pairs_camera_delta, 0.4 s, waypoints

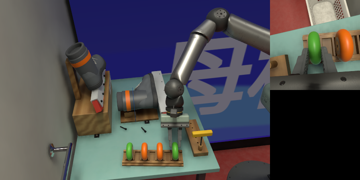R 162 218 977, 3 99 11, -99 2 11, 24. Base. Camera 833, -7 -81 -58

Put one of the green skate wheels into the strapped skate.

position x=+2 y=-66 z=-12 rotation rx=-1.5 ry=-4.6 rz=+5.4 grip=-24 | base forward=+0 left=+0 turn_left=+0.0
